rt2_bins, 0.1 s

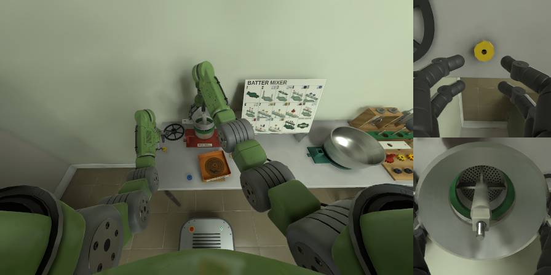R 654 12 243, -1 0 -100, -1 100 0, 126, tips 19 -78 144, 18 78 143, -18 78 143, -18 -77 144. L 576 298 62, 0 0 -100, -100 -1 0, 43, tips 19 30 147, 18 -29 147, -18 -30 147, -18 30 147. Base. Head 0 55. Camera 108 1 809, 57 0 -82, 0 -100 0

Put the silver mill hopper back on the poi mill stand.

0 128 128 127 128 128 128 2 128 128 128 128 128 128 128 128 128 128 128 128 128 128 128 128 128 128 168 128 128 128 128 128 128 128 128 128 128 128 128 128 128 128 128 128
